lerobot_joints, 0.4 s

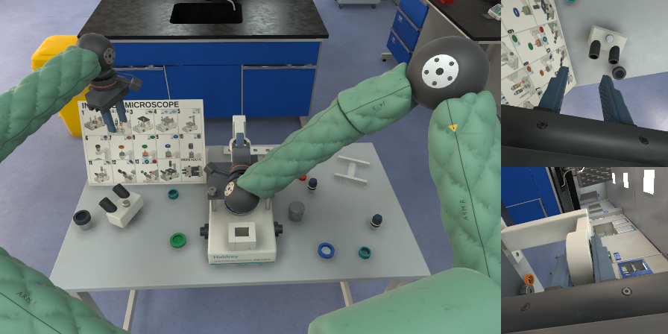R joints 137 -7 -131 115 -143 85 51, 746 182 289, 100 -1 0, 0 0 100, 18. L joints -40 122 50 90 113 -94 -91, 770 523 342, 0 0 -100, -91 42 0, 39. Torso joints 579. Camera -24 206 950, 71 -5 -71, -6 -100 2
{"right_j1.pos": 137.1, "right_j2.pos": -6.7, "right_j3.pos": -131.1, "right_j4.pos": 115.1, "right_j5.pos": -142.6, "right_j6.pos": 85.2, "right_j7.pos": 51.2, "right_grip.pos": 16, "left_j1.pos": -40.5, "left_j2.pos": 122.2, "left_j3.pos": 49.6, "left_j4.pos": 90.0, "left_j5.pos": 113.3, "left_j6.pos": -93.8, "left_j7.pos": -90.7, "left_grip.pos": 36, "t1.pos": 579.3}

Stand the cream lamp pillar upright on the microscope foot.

{"right_j1.pos": 136.4, "right_j2.pos": -7.4, "right_j3.pos": -131.8, "right_j4.pos": 115.0, "right_j5.pos": -143.7, "right_j6.pos": 86.6, "right_j7.pos": 52.2, "right_grip.pos": 7, "left_j1.pos": -40.5, "left_j2.pos": 122.2, "left_j3.pos": 49.6, "left_j4.pos": 90.0, "left_j5.pos": 113.3, "left_j6.pos": -93.8, "left_j7.pos": -90.7, "left_grip.pos": 36, "t1.pos": 579.5}
